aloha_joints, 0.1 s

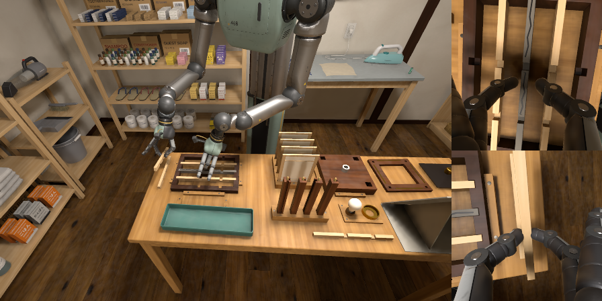R joints 6 14 -15 94 -31 -68 105, 562 -177 85, 42 6 -91, 51 -84 18, 5, tips 0 -12 144, 23 84 143, 0 11 146, -23 81 144. L joints -1 1 -19 96 -27 -71 80, 479 17 66, 29 -26 -92, -83 -55 -10, 21, tips 0 20 145, 23 -99 132, 0 -19 147, -23 -99 132. Torso joints 921. Base. Camera 961 526 794, -57 -46 -69, -60 80 -4
[-0.025, 0.011, -0.339, 1.670, -0.476, -1.239, 1.391, 0.17, 0.000, 0.020, 0.145, 0.023, -0.099, 0.132, 0.000, -0.019, 0.147, -0.023, -0.099, 0.132, 0.097, 0.251, -0.259, 1.647, -0.544, -1.179, 1.841, 0.04, 0.000, -0.012, 0.144, 0.023, 0.084, 0.143, 0.000, 0.011, 0.146, -0.023, 0.081, 0.144, 0.921, 0.000, 0.000, 0.000]

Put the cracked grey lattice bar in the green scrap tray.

[-0.023, 0.015, -0.343, 1.660, -0.468, -1.229, 1.392, 0.17, 0.000, 0.021, 0.145, 0.023, -0.103, 0.129, 0.000, -0.019, 0.147, -0.023, -0.103, 0.129, 0.097, 0.251, -0.259, 1.648, -0.544, -1.179, 1.841, 0.00, 0.000, 0.012, 0.131, 0.023, 0.088, 0.141, 0.000, -0.025, 0.122, -0.023, 0.081, 0.144, 0.921, 0.000, 0.000, 0.000]
